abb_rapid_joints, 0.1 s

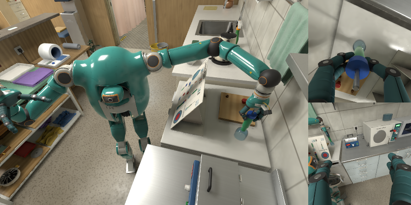R joints 28 54 47 131 -69 93 -87, 329 -280 372, 54 76 -37, 80 -60 -6, 126, tips 0 -75 146, 12 74 147, -12 74 147. L joints 51 103 -50 74 -75 85 -110, 370 643 159, 1 2 -100, -14 -99 -2, 21, tips 0 18 144, 12 -20 145, -12 -20 145. Torso joints 481. Base. Camera 791 148 777, -71 6 -70, 15 99 -7
T_ROB_R: MoveAbsJ [28.0,54.1,46.9,130.7,-69.3,93.2,-87.5], vmax, fine, tool0;
T_ROB_R: g_MoveTo 126.1;
T_ROB_R: Set_thumb [0.0,-74.9,145.6];
T_ROB_R: Set_index [11.5,73.6,146.7];
T_ROB_R: Set_middle [-11.5,73.6,146.7];
T_ROB_L: MoveAbsJ [51.4,103.1,-50.1,73.8,-74.9,85.1,-110.1], vmax, fine, tool0;
T_ROB_L: g_MoveTo 20.6;
T_ROB_L: Set_thumb [0.0,17.8,144.2];
T_ROB_L: Set_index [11.5,-19.7,145.3];
T_ROB_L: Set_middle [-11.5,-20.1,145.0];
Set_torso [481.1];
Set_base [0.0,0.0,0.0];

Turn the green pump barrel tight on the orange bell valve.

T_ROB_R: MoveAbsJ [28.4,54.5,46.5,130.9,-69.4,92.9,-87.1], vmax, fine, tool0;
T_ROB_L: MoveAbsJ [50.5,102.4,-50.7,73.4,-74.5,84.1,-112.4], vmax, fine, tool0;
T_ROB_L: g_MoveTo 5.6;
T_ROB_L: Set_thumb [0.0,-11.2,129.2];
T_ROB_L: Set_index [11.5,4.1,135.8];
T_ROB_L: Set_middle [-11.5,3.7,136.1];
Set_torso [480.2];
Set_base [0.0,-0.1,0.0];
